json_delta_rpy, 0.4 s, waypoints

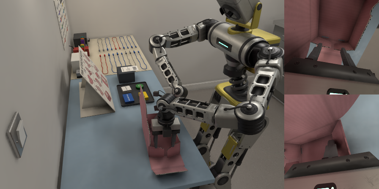R 450 10 43, 66 2 -75, -19 -97 -18, 0. L 461 190 78, 2 -1 -100, -98 19 -3, 61. Base. Camera 744 890 789, -23 -82 -52, -96 29 -3

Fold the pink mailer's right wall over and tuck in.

{"right": {"position": {"x": 0.0, "y": 10.6, "z": 10.4}, "rotation": {"roll": 4.5, "pitch": -1.1, "yaw": 1.5}}, "left": {"position": {"x": 3.0, "y": 0.0, "z": -1.1}, "rotation": {"roll": -0.1, "pitch": 0.1, "yaw": 0.0}}, "base": {"forward": 0.1, "left": -0.1, "turn_left": 0.0}}
